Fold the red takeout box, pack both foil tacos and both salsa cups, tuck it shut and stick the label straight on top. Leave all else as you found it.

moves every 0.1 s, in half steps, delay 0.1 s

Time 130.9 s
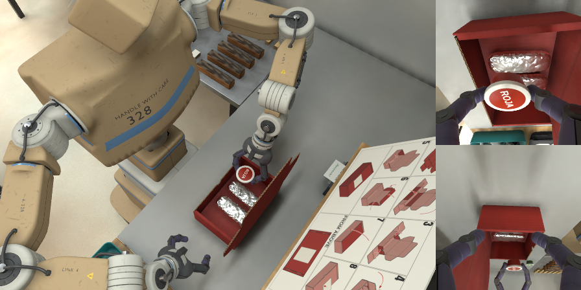C562 R482732295535583543422500562060t500461646i500538646e403664272 L515738346477594475575501433045t500530645i500469646e545657415

L447494407498492498500
L447500409
L456526422498494498500
L466554440
L482578467
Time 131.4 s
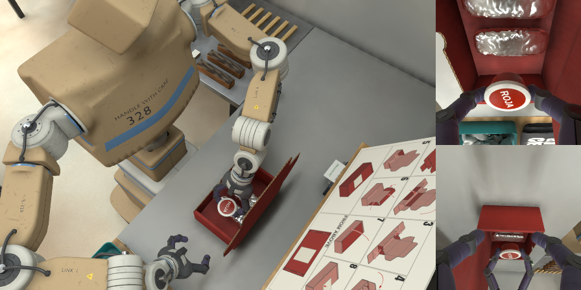C562 R482732295535583544422500562060t500461646i500538646e403664272 L502744324478594474578501437045t500530645i500469646e526662395

L493590489
L498576498
L500552502
L506528509
L509510514
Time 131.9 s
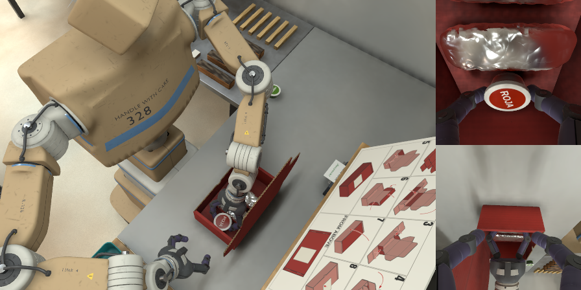C562 R482732295535583544422500562060t500461646i500538646e403664272 L501761322479594474578500437045t500530645i500469646e521674392

L507502511
L501502506t500492499i500513497
L499502504t500497500i500505500
Lt500501500i500499500
Lt500503500i500497500
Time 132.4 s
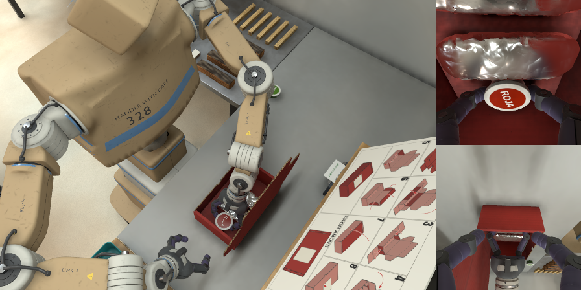C562 R482732295535583544422500562060t500461646i500538646e403664272 L502762322479594473578500437047t500531646i500467647e522675393

Lt500505500i500495500
Lt500507500i500494500
Lt500505500i500496500
hold
hold
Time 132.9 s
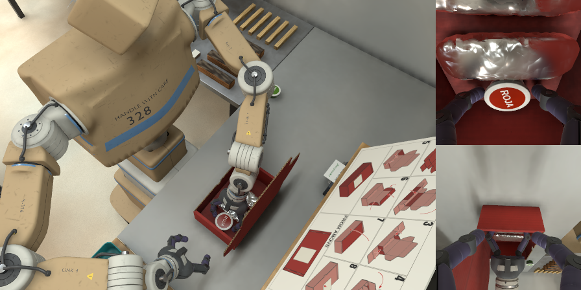C562 R482732295535583544422500562060t500461646i500538646e403664272 L502762322479594473578500437061t500539646i500461646e522675393

hold
hold
hold
L500498508
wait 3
L501460506
L502422510
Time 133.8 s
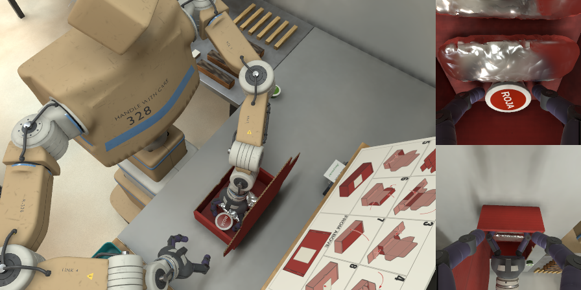C562 R482732295535583544422500562060t500461646i500538646e403664272 L502762323479594474578500437061t500539646i500461646e524673393

L506400517
L512400526t500505500i500495500e528432523
L526428554502500502500e544448541
L539466582504500501500e558470559
L546484598504500499500e563486572
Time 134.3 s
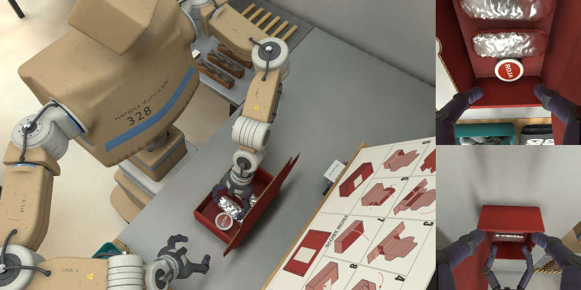C562 R482732295535583544422500562060t500461646i500538646e403664272 L507740331480594473578499438069t500543646i500458647e536659404

L547492600506500499500
L547496602506500499500
L547494600
L549496602504500499500
L549496602505498497500
